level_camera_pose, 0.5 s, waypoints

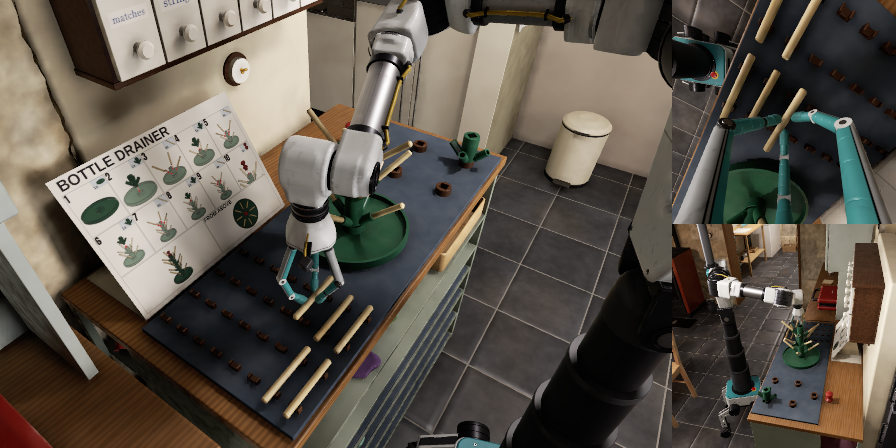R -42 667 554, -1 100 0, -84 0 55, 19, tips 0 -11 199, 16 10 200, -15 10 200. Camera 723, 0 66 75, 100 0 0
R489667388499600500416500555019t500500500i500500500m500500500

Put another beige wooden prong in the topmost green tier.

R494618398502599488401503512004t500509497i499494499m501494499
